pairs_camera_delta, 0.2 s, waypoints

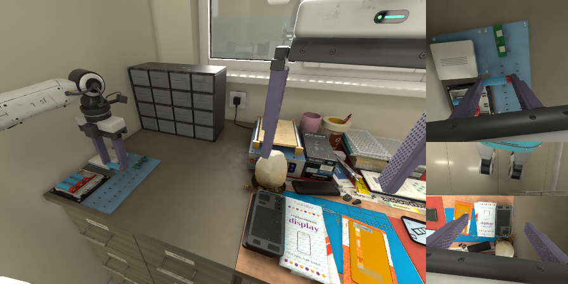R 141 25 227, 0 85 53, -89 -25 39, 128. L -324 69 579, -3 84 55, 94 21 -26, 64. Base. Camera 429, 0 -85 -53

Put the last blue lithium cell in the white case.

R: position x=+0 y=+0 z=+0 | L: position x=-55 y=-1 z=-2 rotation rx=+0.0 ry=-0.1 rz=+0.1 grip=-6 | base forward=+0 left=+0 turn_left=+0.0
